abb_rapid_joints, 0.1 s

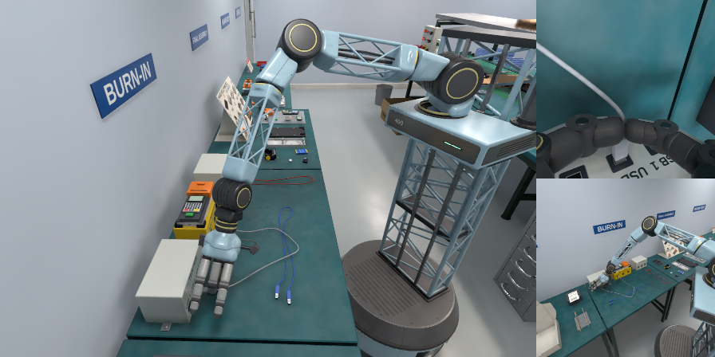R joints 24 74 36 83 -48 12 -34, 913 76 43, 39 33 -86, 37 80 47, 0, tips 0 -13 158, 30 94 177, 0 8 160, -30 94 177. Torso joints 658. Base. Camera 990 620 756, -35 -76 -55, -90 43 -2
MoveAbsJ [24.5,73.9,36.5,83.2,-48.2,12.1,-34.2], vmax, fine, tool0;
g_MoveTo 0.0;
Set_thumb [0.0,-13.0,158.2];
Set_index [30.3,94.4,176.5];
Set_middle [0.0,8.0,160.4];
Set_ring [-30.3,94.4,176.5];
Set_torso [658.4];
Set_base [0.0,0.0,0.0];

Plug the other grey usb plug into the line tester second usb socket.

MoveAbsJ [24.6,74.0,36.7,83.0,-48.2,12.3,-34.4], vmax, fine, tool0;
Set_thumb [0.0,-9.5,156.1];
Set_index [30.3,95.1,175.9];
Set_middle [0.0,2.5,157.3];
Set_ring [-30.3,95.1,175.9];
Set_base [-0.1,0.0,0.0];
